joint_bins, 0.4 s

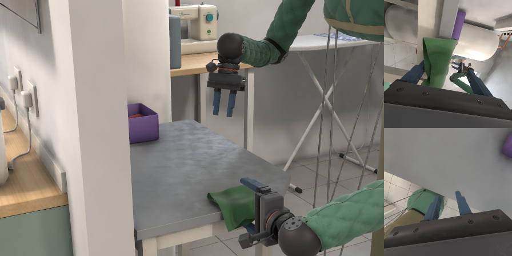R joints 3 39 -38 130 30 -88 7, 480 -142 93, 20 19 -96, 71 -70 1, 36. L joints 0 45 -25 82 141 -69 -25, 585 337 9, 17 -98 -4, 1 -4 100, 96. Torso joints 891. Base. Camera 1019 1442 560, -25 -92 -30, -96 27 -2

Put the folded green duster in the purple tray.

128 128 128 128 128 128 128 84 126 132 130 132 131 128 128 209 128 128 128 128
